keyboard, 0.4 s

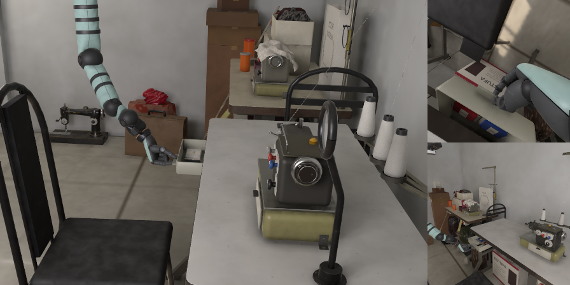R -126 737 1754, 97 11 -24, -13 99 -7, 0, tips 15 39 124, 21 54 125, 5 45 63, -12 43 55, -28 39 51. Base. Camera 742, 1 35 94, 100 -4 0

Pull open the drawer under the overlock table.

> a44 w2
